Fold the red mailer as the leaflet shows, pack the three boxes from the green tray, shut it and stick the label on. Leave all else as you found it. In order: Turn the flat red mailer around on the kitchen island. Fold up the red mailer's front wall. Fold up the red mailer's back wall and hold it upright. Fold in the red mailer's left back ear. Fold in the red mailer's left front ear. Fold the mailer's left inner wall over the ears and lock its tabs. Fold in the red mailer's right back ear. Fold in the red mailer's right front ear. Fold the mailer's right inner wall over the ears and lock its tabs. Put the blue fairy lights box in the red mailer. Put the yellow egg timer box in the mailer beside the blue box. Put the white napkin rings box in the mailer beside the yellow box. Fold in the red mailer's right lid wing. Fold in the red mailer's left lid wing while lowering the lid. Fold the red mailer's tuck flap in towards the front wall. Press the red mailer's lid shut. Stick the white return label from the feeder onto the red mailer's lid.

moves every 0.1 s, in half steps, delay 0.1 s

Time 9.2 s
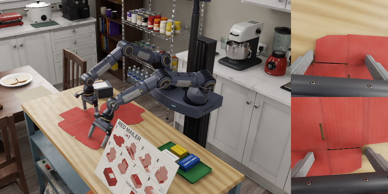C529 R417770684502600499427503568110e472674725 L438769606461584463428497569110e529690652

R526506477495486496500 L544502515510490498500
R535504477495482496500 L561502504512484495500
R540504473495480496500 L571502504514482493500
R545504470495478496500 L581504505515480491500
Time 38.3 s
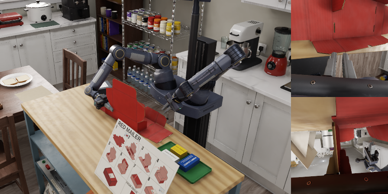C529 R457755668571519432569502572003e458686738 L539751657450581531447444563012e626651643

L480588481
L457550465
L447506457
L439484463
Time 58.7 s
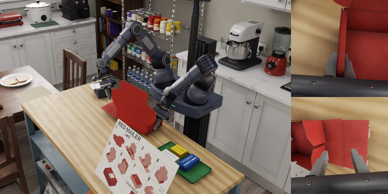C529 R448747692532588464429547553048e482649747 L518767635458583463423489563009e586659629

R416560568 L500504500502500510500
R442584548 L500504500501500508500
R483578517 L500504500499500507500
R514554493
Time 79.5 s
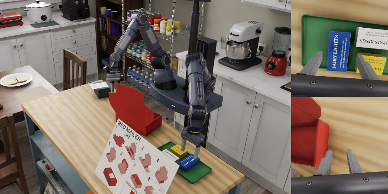C529 R457740692503585448417531546030e495637766 L562755561490599490432500573072e570659635

L503552503
L500548503
L503530503
hold
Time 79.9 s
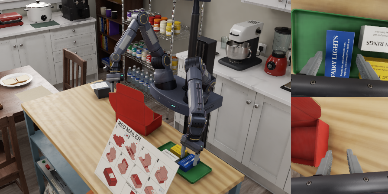C529 R457740692503585448417531546030e495637766 L562766561490599491432500573072e569664632

L500498503
hold
hold
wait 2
L499496502
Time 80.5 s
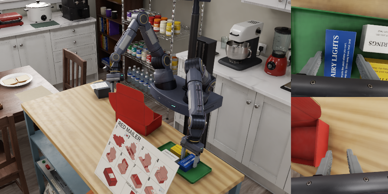C529 R457740692503585448417531546030e495637766 L562767561490599490432500573072e569664632

hold
hold
hold
L500498503500500500473
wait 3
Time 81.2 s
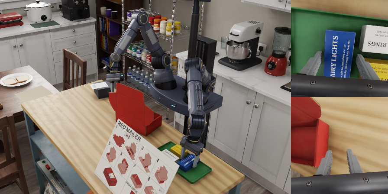C529 R457740692503585448417531546030e495637766 L562766561490599490432500573064e569664632

hold
hold
L498472506
L494426513
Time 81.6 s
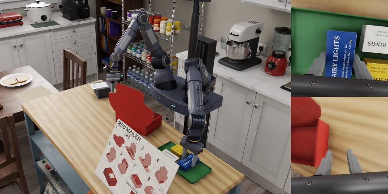C529 R457740692503585448417531546030e495637766 L562766561490599491432500573054e569663633

L483396533500498500500
L469400560500496500500e496434571
L458428587500494500500e491436583
L455456608500492500500e496440587
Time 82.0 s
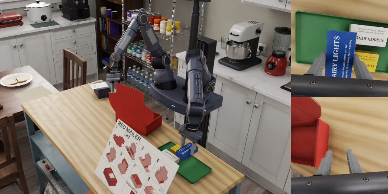C529 R457740692503585448417531546030e495637766 L557748570490599490431500572054e569649646

L458476621500492500500e500446588
L460486622500492500500
L461488620501490498500
L461488620503490500500
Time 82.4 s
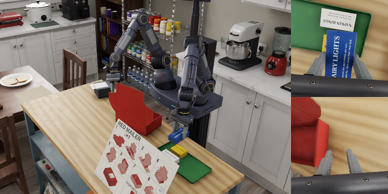C529 R457740692503585448417531546030e495637766 L549743594490599489426501568054e571639665

L457490622503490500500
L455492618500492500500e497478583
L442496612500494500500e481488580
L425502599500496500500e467502569
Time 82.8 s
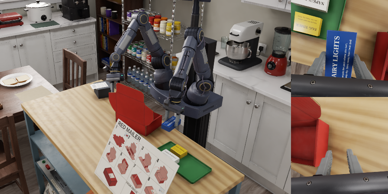C529 R457740692503585448417531546030e495637766 L540741618491599488422501562054e571634682

L412510586e454514556
L404514576e445522551
L398514574502500501500
R502498501 L398514571
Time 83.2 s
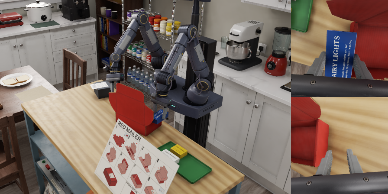C529 R457740692503585448417531546030e495637766 L521744636492599488421501561054e560638694

L420512556
L460506530
hold
hold
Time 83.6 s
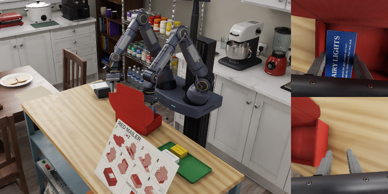C529 R457740693503585448417531546030e495637766 L507746645492599489421501561054e555641698

hold
hold
hold
L504498498
hold
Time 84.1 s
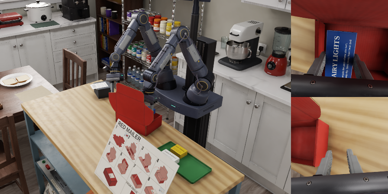C529 R457740693503585448417531546030e495637766 L507746645492599489421500561054e555641698

hold
hold
L503534500
L502568501
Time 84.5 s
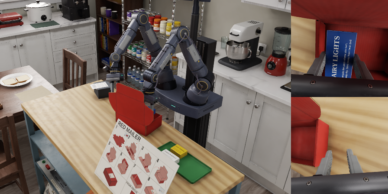C529 R457740693503585448417531546030e495637766 L507746645491599489421500561054e554641697

L503588500
L503580500
L504564501e461528481
L502540501e475520490
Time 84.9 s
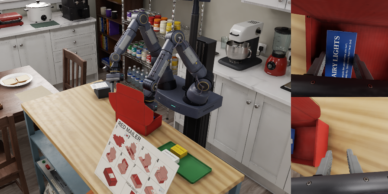C529 R457740693503585448417531546030e495637766 L508764645492599489421501561054e545648692

L502516501
hold
hold
L503502500500500500510
L503492500500500500508
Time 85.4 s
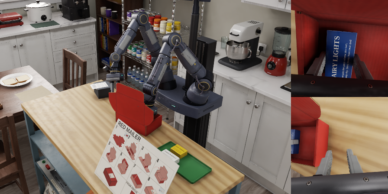C529 R457740693503585448417531546030e495637766 L508767645492599489421500561054e544649692

L504446501
L511398496
L540392476
L572414453
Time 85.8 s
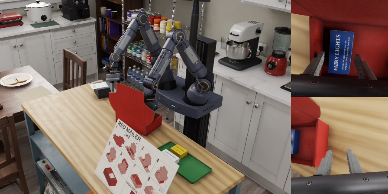C529 R457740693503585448417531546030e495637766 L510751643491599489421500561062e553642695

L599444433e568462468
L606466427500498500500e560472461
L610476419500490500500
L605484416500480500500
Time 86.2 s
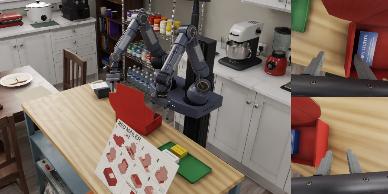C529 R457740692503585448417531546030e495637766 L531743628491599489419500559062e567635687

L581498411500452497500
L558510408500426497500
L538518410498412499500
L533522409500408500500
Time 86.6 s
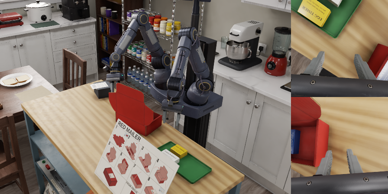C529 R457740692503585448417531546030e495637766 L544744609498599486402500518062e561639679

L532522410500406500500e417564450
L531522412499408502500e425570444
L529522410497408500500
L529520418499414502500
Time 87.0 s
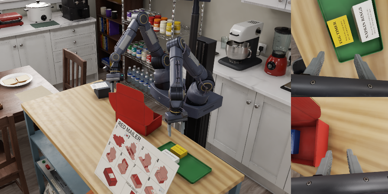C529 R457740692503585448417531546030e495637766 L549749591507599488411500454062e545653667

L519514448500444500500
L510504482
hold
hold
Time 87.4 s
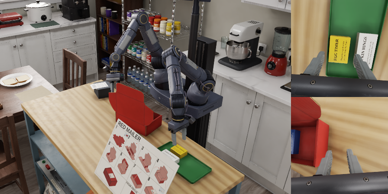C529 R457740692503585448417531546030e495637766 L552751584510599490426500433062e542659661

hold
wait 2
L500498503
hold
hold
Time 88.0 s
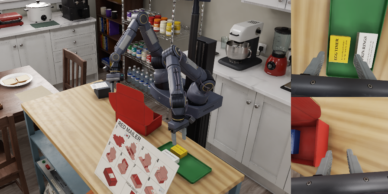C529 R457740692503585448417531546030e495637766 L552751584510599490425500434062e542659661

hold
L502518501
L503540500500502500500
L503552500
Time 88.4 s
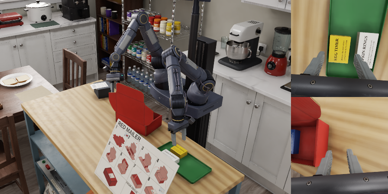C529 R457740692503585448417531546030e495637766 L552755584510599490425500434062e542661660

L503550500499504502500
L503550503
L503546503e487526487
L500530503e488522493
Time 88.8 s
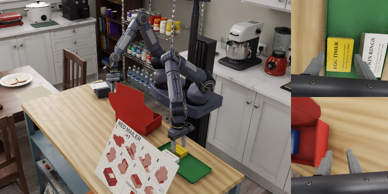C529 R457740692503585448417531546030e495637766 L552765584509599489424500435062e540665656

Le494510498
hold
hold
L500500500500500500482
hold
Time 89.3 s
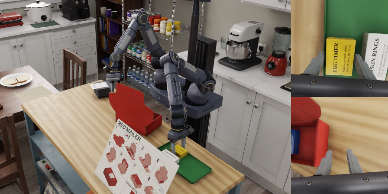C529 R457740692503585448417531546030e495637766 L552766584509599489424500435063e539666656

hold
hold
hold
hold
